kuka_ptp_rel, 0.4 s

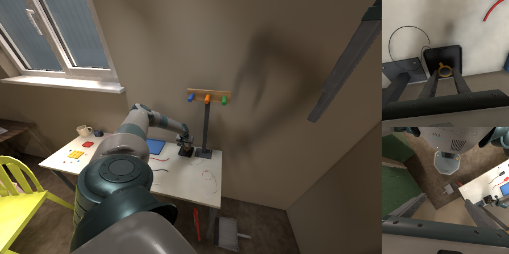R joints 138 15 -83 100 -40 98 -88, 363 17 1506, 0 0 -100, 0 100 0, 128. L joints 64 68 -106 70 76 -36 53, 558 705 820, 24 19 -95, -62 79 0, 44. Torso joints 861. Camera 110 73 1602, 50 64 -59, 79 -62 0

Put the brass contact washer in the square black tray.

L: PTP_REL {A1 -1.50, A2 -1.29, A3 0.29, A4 -2.14, A5 0.91, A6 1.22, A7 -0.84}
L: GRIP(37.4)
